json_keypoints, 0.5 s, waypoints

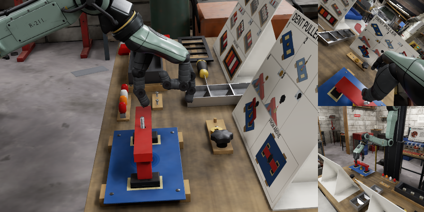R 522 -162 146, 0 0 -100, 99 -12 0, 47, tips 20 12 147, 19 104 150, 8 52 90, -13 48 80. Camera 262 -1073 534, 24 89 -39, 96 -28 -5
{"arm": {"points": [522.1, -161.3, 265.7, 488.3, -157.7, 145.8, 555.2, -165.8, 145.6], "thumb": [19.6, 11.9, 147.0], "index": [19.4, 104.3, 149.7], "middle": [7.9, 52.4, 89.6], "ring": [-13.5, 48.4, 79.6]}}

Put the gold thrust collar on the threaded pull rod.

{"arm": {"points": [624.6, -120.9, 247.9, 600.1, -122.7, 127.8, 650.5, -118.1, 128.1], "thumb": [21.8, 22.0, 129.6], "index": [21.8, 90.6, 131.4], "middle": [7.7, 52.1, 90.3], "ring": [-13.5, 48.4, 79.8]}}
